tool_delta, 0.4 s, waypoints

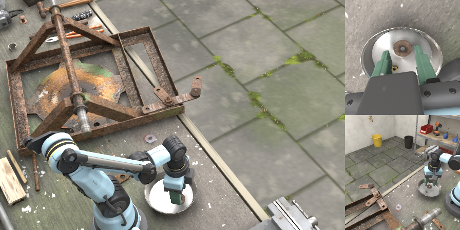R -54 1251 769, 0 100 0, -24 0 -97, 43. Camera 1299, -4 76 64, 100 6 0

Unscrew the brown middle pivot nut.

R492476424500500514500
